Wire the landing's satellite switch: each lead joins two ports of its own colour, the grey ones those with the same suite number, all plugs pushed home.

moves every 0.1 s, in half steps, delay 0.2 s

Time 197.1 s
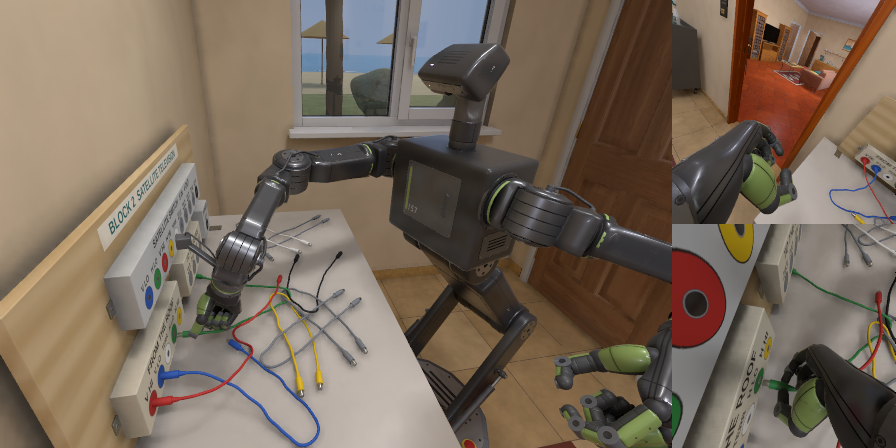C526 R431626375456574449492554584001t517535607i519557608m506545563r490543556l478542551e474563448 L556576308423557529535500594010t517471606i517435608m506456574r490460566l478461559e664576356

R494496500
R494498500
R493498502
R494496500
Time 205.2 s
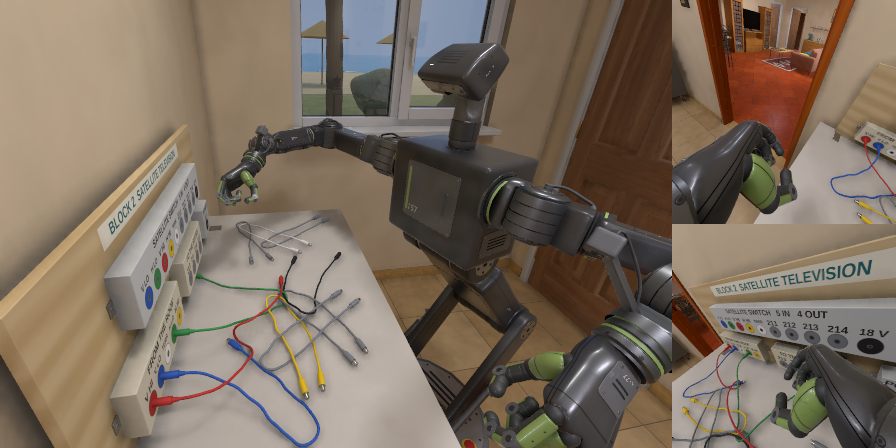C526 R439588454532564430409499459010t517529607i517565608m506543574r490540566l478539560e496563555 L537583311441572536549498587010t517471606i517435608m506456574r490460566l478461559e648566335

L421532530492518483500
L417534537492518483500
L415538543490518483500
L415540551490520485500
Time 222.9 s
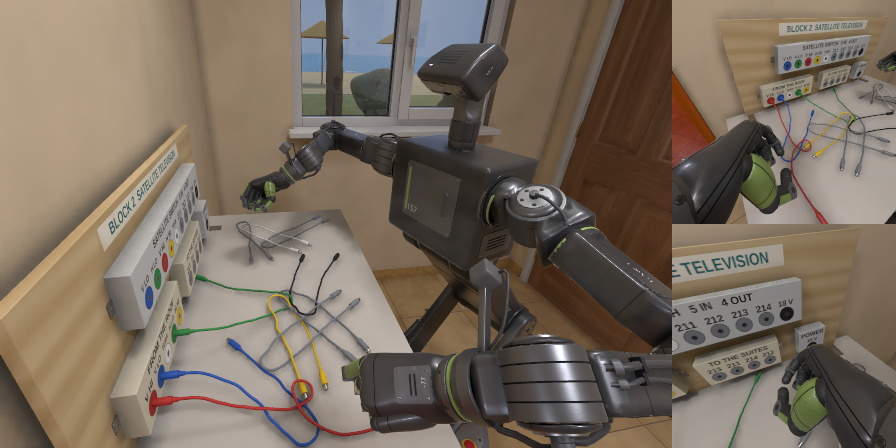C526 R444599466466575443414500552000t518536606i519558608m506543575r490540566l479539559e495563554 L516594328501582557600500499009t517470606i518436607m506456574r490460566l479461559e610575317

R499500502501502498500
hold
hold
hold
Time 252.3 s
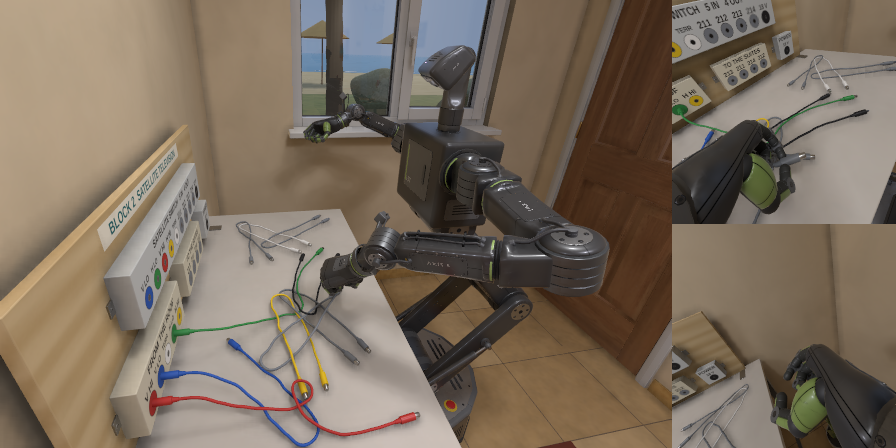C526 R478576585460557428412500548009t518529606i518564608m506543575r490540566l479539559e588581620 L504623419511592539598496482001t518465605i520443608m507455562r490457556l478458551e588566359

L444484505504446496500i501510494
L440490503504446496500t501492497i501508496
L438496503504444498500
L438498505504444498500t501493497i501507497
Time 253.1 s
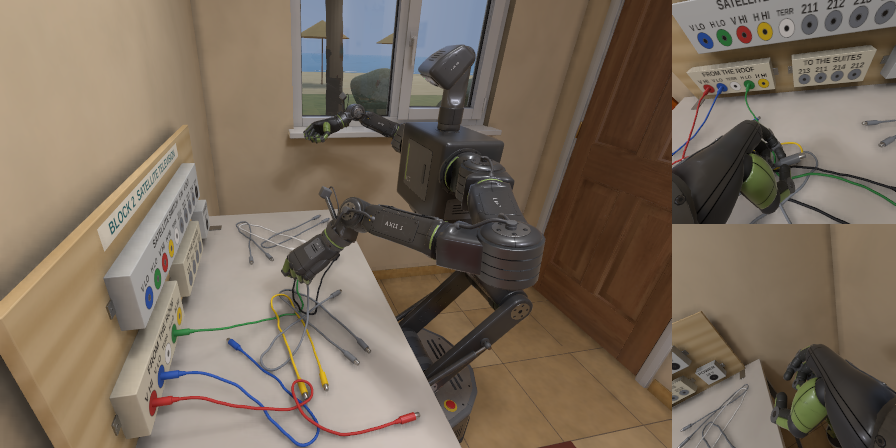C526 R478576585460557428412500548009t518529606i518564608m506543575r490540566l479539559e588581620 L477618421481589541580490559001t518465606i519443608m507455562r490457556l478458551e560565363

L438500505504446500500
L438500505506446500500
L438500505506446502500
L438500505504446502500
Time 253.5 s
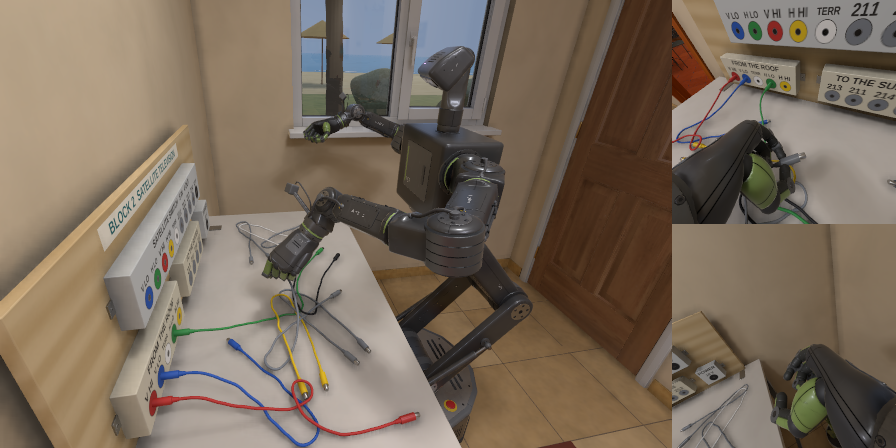C526 R478576586460557428412500548009t518529606i518564608m506543575r490540566l479539559e587581620 L462618422466588534550486585001t518465606i518443608m507455562r490457556l478458551e541566372

L438500505504446502500
L436500505504446502500t502492496i502508495e432504572
Re502498500 L434504503504450502500t501493497i501507496e438502577
L432510502502456504500t502491496i502509495
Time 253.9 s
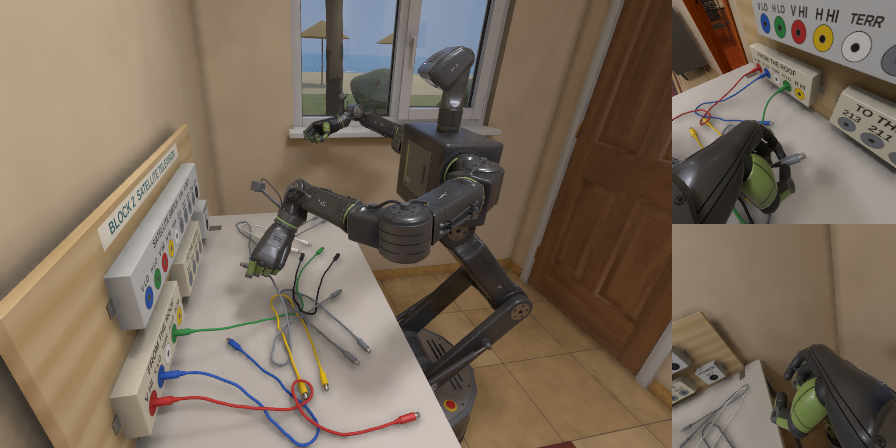C526 R478576586460557428412500548009t518529606i518564608m506543575r490540566l479539559e588580620 L446618423453586518507483598001t518465606i518443608m507455562r490457556l478458551e525568386

L438520497500468502500t502489495i502510494
L443520491500480502500t502487494i503512493
L451528489t502486492i503513491
L457528488500498502500t502484491i503515490
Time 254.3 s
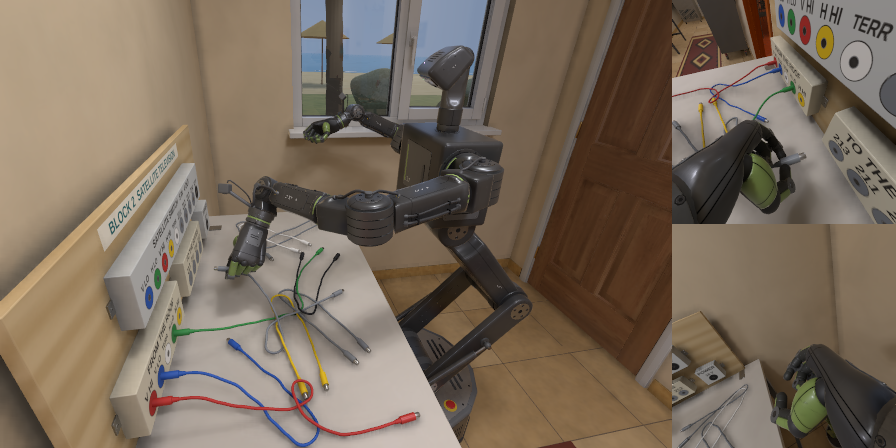C526 R478576586460557428412500548009t518529606i518564608m506543575r490540566l479539559e588581620 L433621423449586507483481597001t518465606i519443607m507455562r490457556l478458551e515571402

L469520490
hold
Lt502486492i502514491
Lt502490495i501510494r500499499
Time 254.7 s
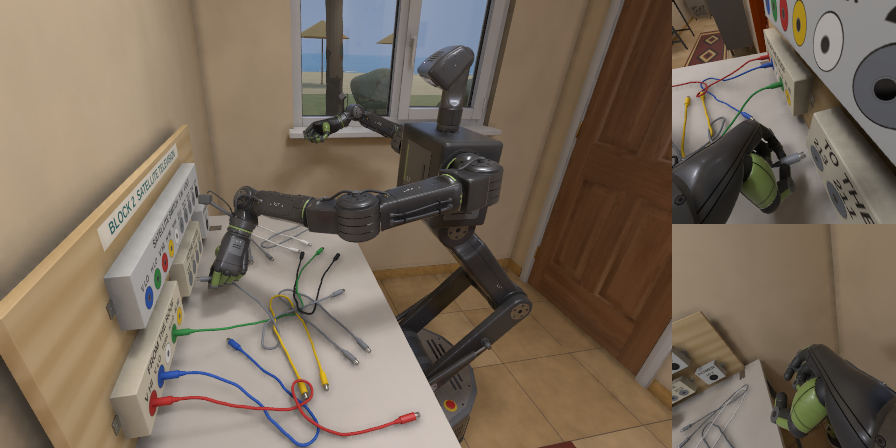C526 R478576586460557428412500548009t518529606i518564608m506543575r490540566l479539559e588581620 L424627422448585506481481596000t518465605i519443607m507455562r490457556l478458551e512573408

L502498498t501494497i500507496
L498500500500498500500
L494500506502496500500
L493498510502494498500i501507497
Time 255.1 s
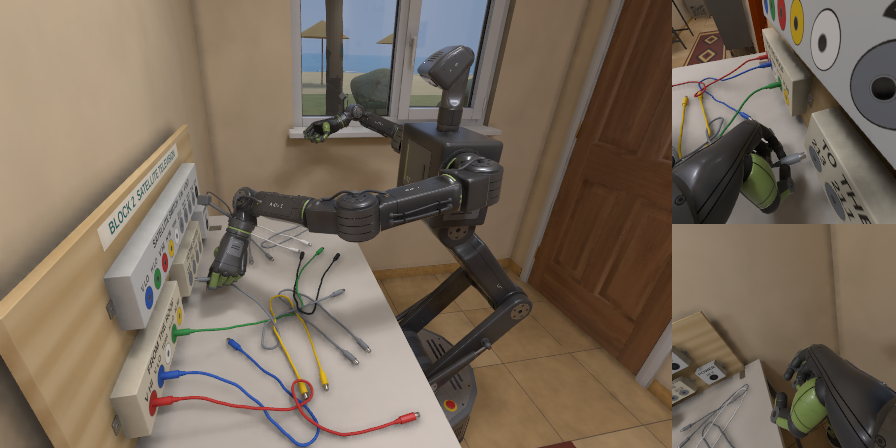C526 R478576586460557428412500548009t518529606i518564608m506543575r490540566l479539559e588581620 L424627421448585506481481596001t518465606i519443607m507455562r490457555l478458551e512573409

L492498508502494498500
L492498504
L494498498500498500500
L494496498500498500500
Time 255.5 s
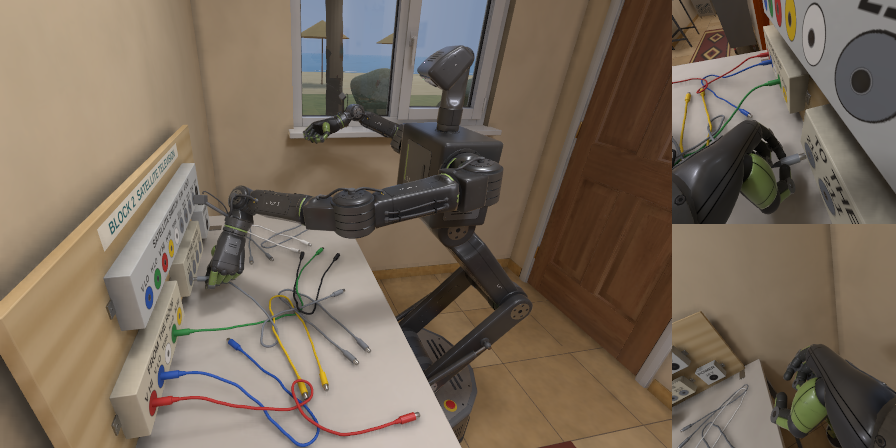C526 R478576586460557428412500548009t518529606i518564608m506543575r490540566l479539559e588581620 L422627424449586505477480595001t518465606i518443608m507455562r490457555l478458551e510574414

L494496496
L494494496t502492496i501508495
L492492498t503490496i502510494
L492492498t503489495i502511493
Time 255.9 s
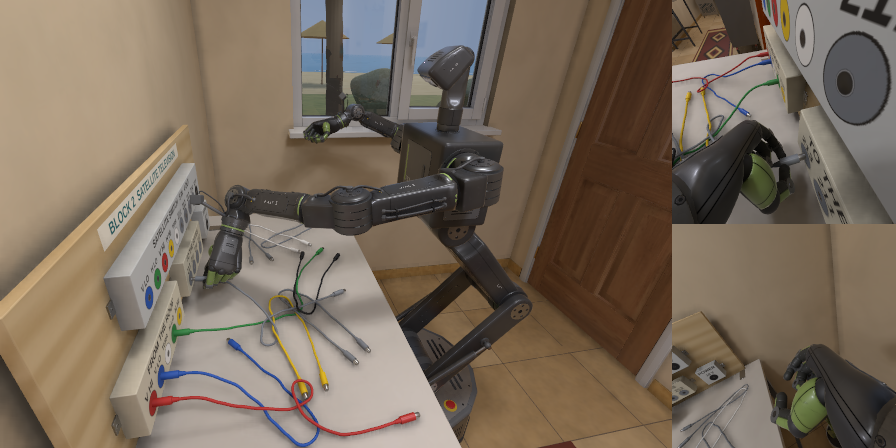C526 R478576586460557428412500548009t518529606i518564608m506543575r490540566l479539559e588581620 L421627423449586505476480595001t517465605i518443608m507455562r490457555l478458551e510574416

Lt504487494i503513493
Lt503484492i503515491
Lt503483491i504517490
hold
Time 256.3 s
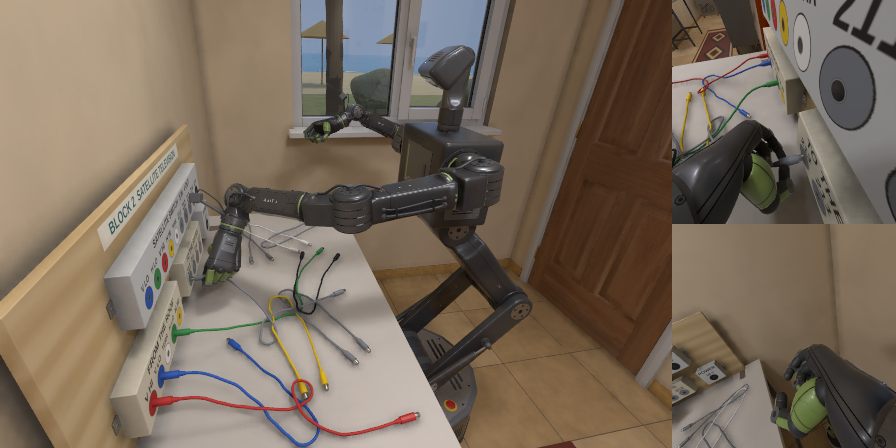C526 R478576586460557428412500548009t518529606i518564608m506543575r490540566l479539559e588581620 L421626423449586505476481595001t517465605i519443607m507455562r490457555l478458551e509573417

L496498496
L500496496
hold
L500496496t504482490
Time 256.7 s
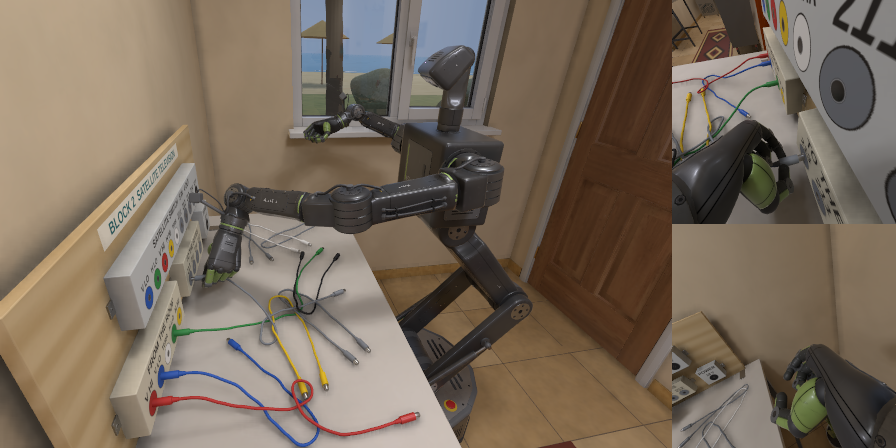C526 R478576586460557428412500548009t518529606i518564608m506543575r490540566l479539559e588581620 L421626423449586505476480595000t516465605i519443607m507455562r490457555l478458551e509573416

L498496496
L496496496
L492496496
L490498495
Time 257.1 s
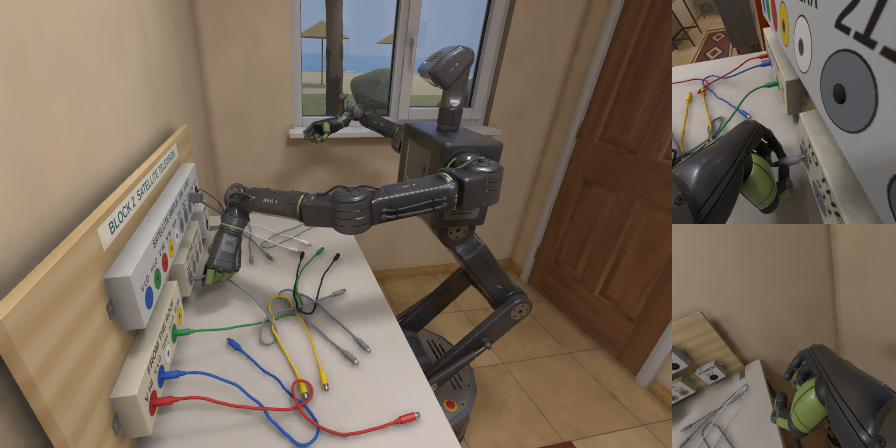C526 R478576586460557428412500548009t518529606i518564608m506543575r490540566l479539559e588581620 L421626423449586505476480595000t516465606i519443608m507455562r490457555l478458551e509573416

hold
hold
hold
L496498496
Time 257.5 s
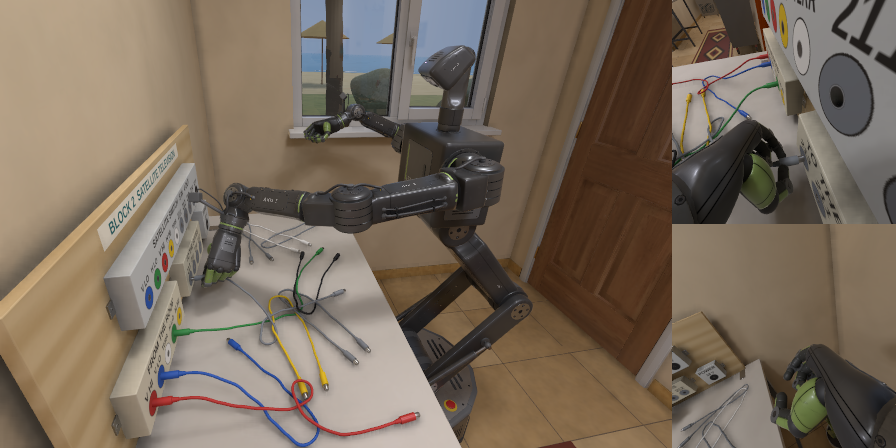C526 R479576586460557428412500548009t518529606i518564608m506543575r490540566l479539559e588581620 L421626423449586505476480595000t515464606i518443608m507455562r490457555l478458551e509573417

L502498498
L508500498
L512498499e503492488
Lt503484491i503516491
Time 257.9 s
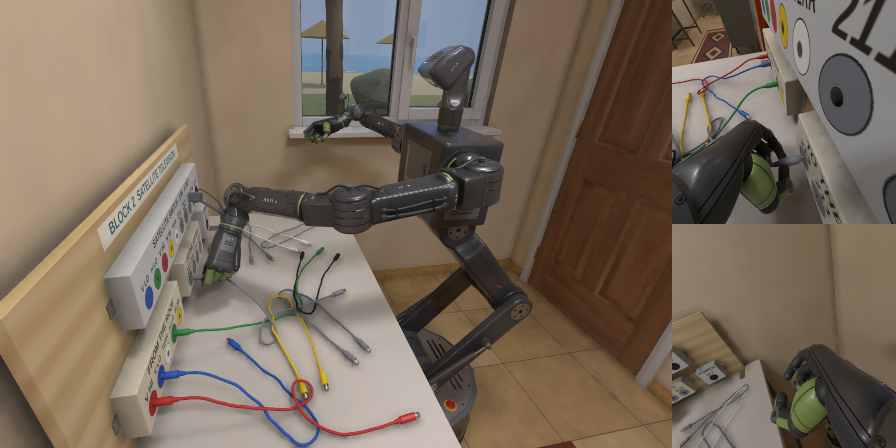C526 R478576586460557428412500548009t518529606i518564608m506543575r490540566l479539559e588581620 L421626423449586505476480595000t516465606i519443608m507455562r490457555l478458551e510573415

Lt502488494i502512494
Lt502492496i502509496
hold
hold
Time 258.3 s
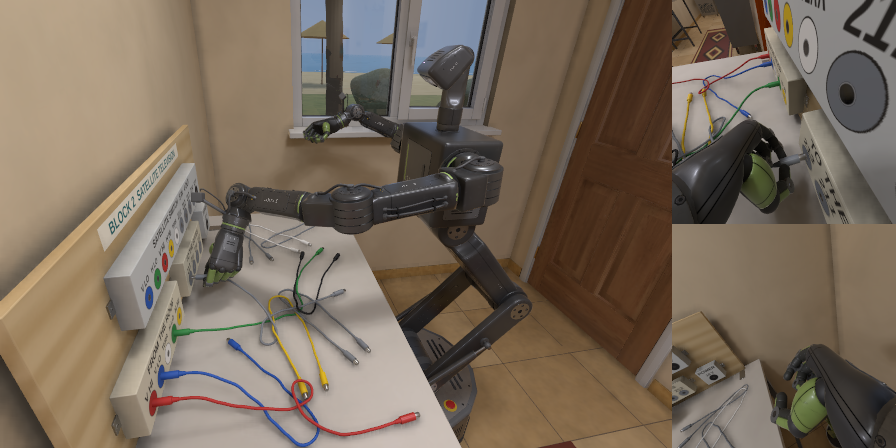C526 R478576586460557428412500548009t518529606i518564608m506543575r490540566l479539559e588580620 L422626423449586505476480595000t517465606i523444608m507455562r490457555l478458551e510572414

hold
L504496498
L506496498
hold
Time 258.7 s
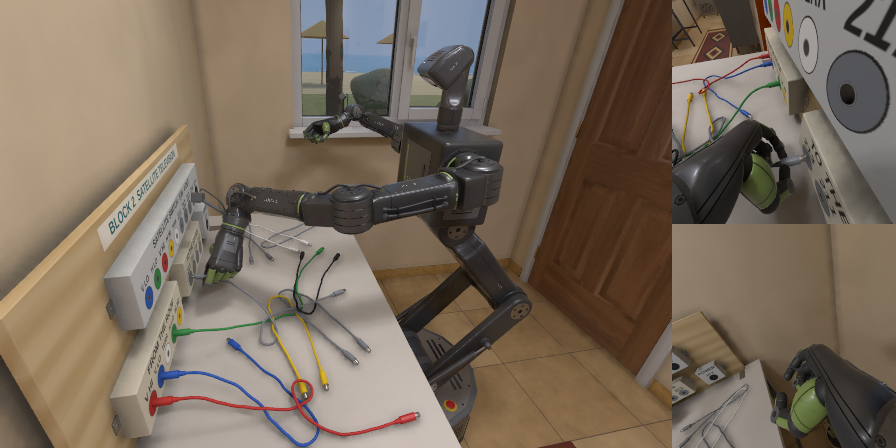C526 R478576586460557428412500548009t518529606i518564608m506543575r490540566l479539559e588580620 L422626423449586505476480595001t517465606i520444608m507455562r490457555l478458551e510572414

hold
hold
L506502504502494500500
L508506506502490500500
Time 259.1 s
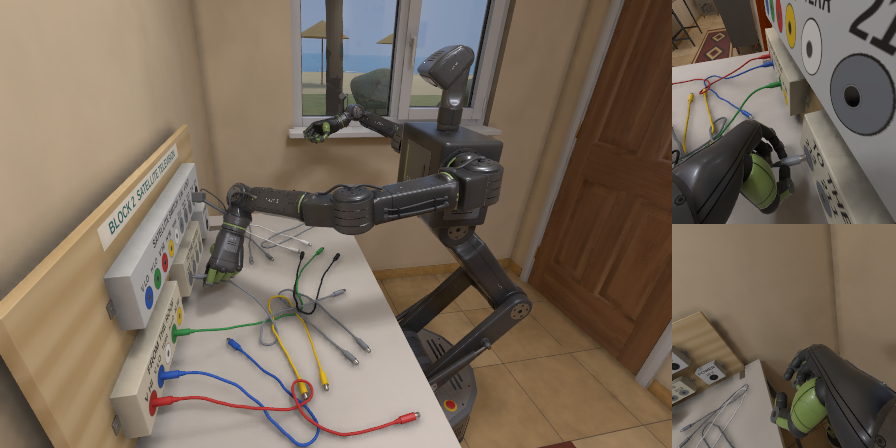C526 R478576586460557428412500548009t518529606i518564608m506543575r490540566l479539559e588580620 L422625423449586505476480595001t517465606i520444608m507455562r490457555l478458551e510572413

L506504504500492500500
hold
hold
L498500496
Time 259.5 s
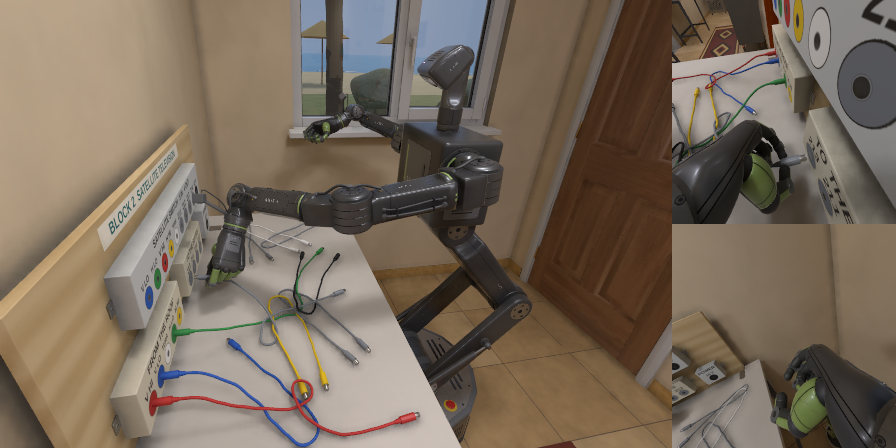C526 R478576586460557428412500548009t518529606i518564608m506543575r490540566l479539559e588580620 L423626424449586502471480594001t517465606i520444608m507455562r490457555l478458551e510573415

L494500494500498500500
L492500496
L492498496
L494496496
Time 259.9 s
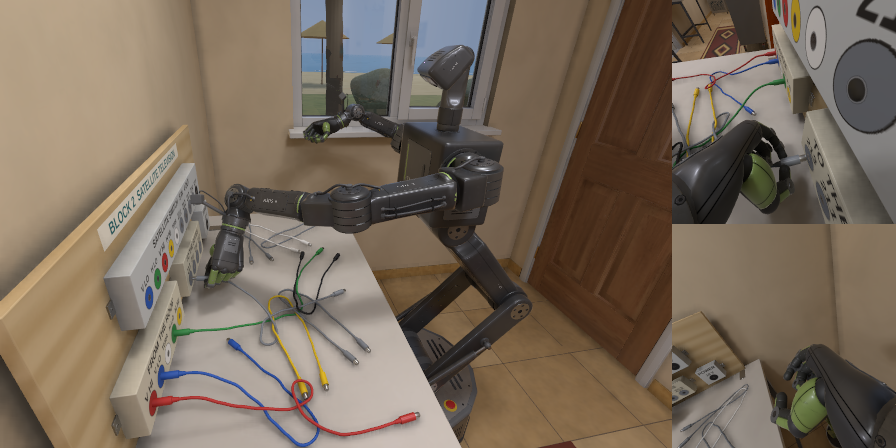C526 R478576586460557428412500548009t518529606i518564608m506543575r490540566l479539559e588580620 L422627423449586502470480593001t517465606i520444608m507455562r490457555l478458551e509573418

L496494498
L496492496t503489495i501510494
L494490496t503487494i501512493r500500501
Lt504485492i501514491
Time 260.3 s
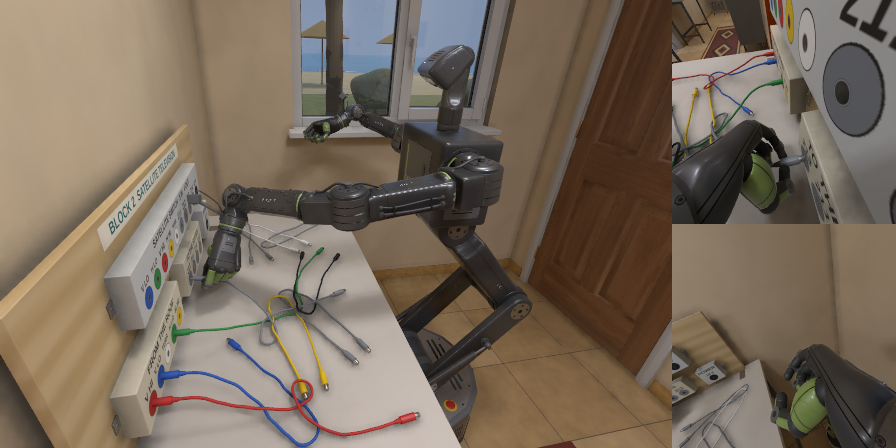C526 R478576586460557428412500548009t518529606i518564608m506543575r490540566l479539559e588580620 L421626423449586502470480593001t516465606i520444608m507455562r490457555l478458551e509573419

Lt503484491i501515490
Lt504482490i501517489
Lt504481489i502518488
hold
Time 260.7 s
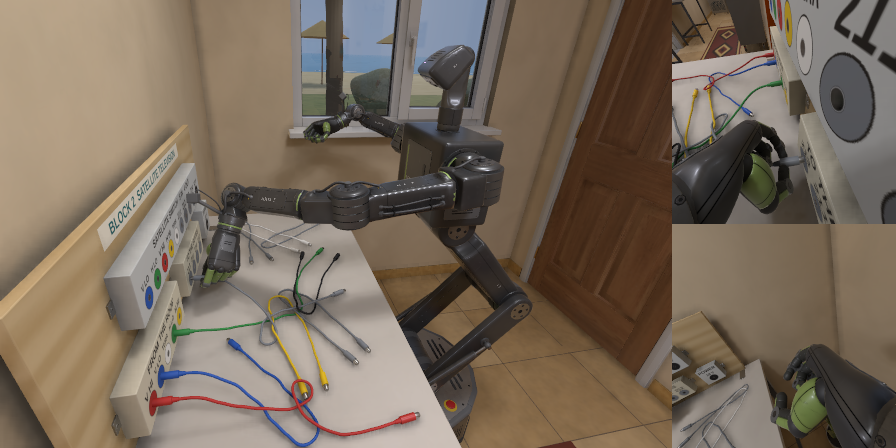C526 R478576586460557428412500548009t518529606i518564608m506543575r490540566l479539559e588580620 L420626423449586502470480593000t515465606i520444608m507455562r490457556l478458551e509573420

Lr500500499
L498496498500498502500t506476484i505522484m500500501
L498496498500496504500t508470476i507527476
L494494498500494504500t508469476
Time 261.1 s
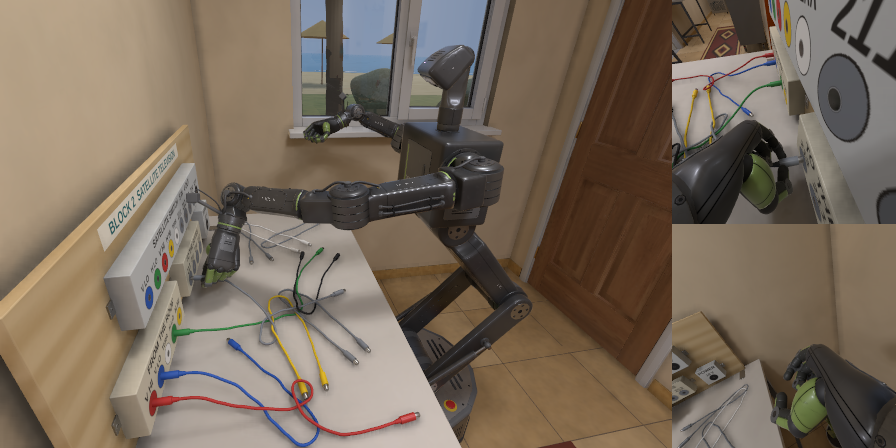C526 R478576586460557428412500548009t518529606i518564608m506543575r490540566l479539559e588580620 L420626423448586501469480593000t514465606i519444608m507455563r490457556l478458551e508573420

L490494499i507528475
L486492497500498502500
L484492497
L482494497
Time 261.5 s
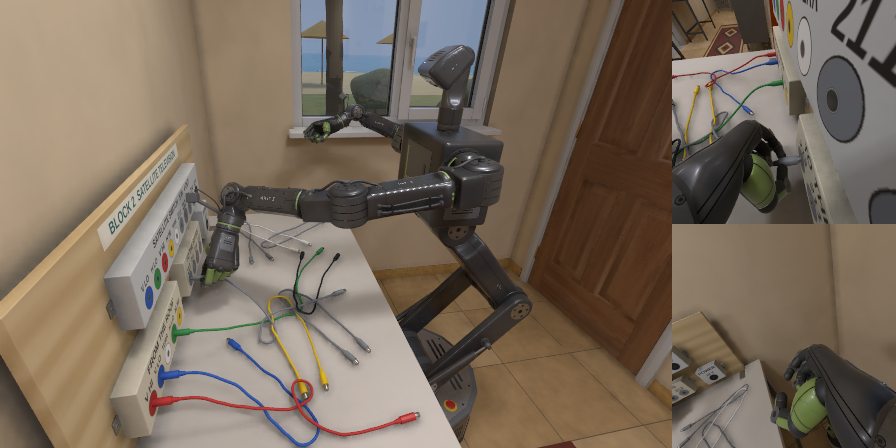C526 R478576586460557428412500548009t518529606i518564608m506543575r490540566l479539559e588580620 L419626423448585500467480592000t513462606i518442608m507455563r490457556l478458551e508573423

L482494497
L482494497
hold
hold
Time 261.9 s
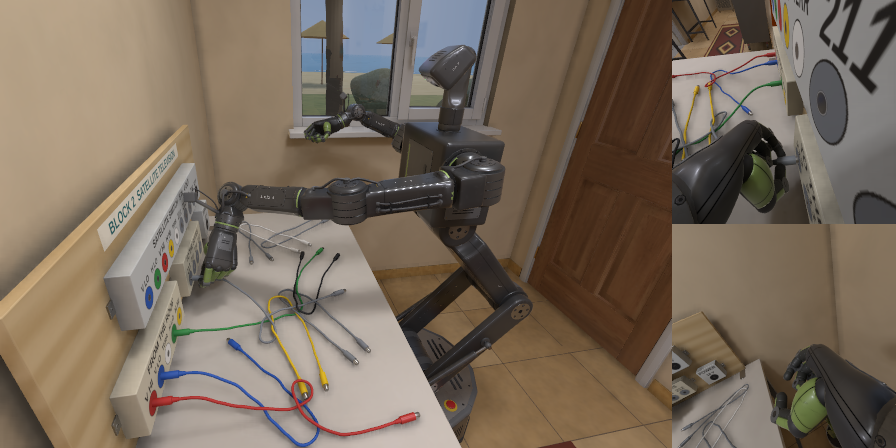C526 R479576586460557428412500548009t518529606i518564608m506543575r490540566l479539559e588580620 L418625423448585500466480592000t511461605i518441608m507455563r490457556l478458551e507573426

hold
hold
R494506468502498498500t500505500i500495500 L496496498500500500500t510474479i507530476
R489516437506494498500 L502498496t509482489i505522485m500501503r500502502l501501502
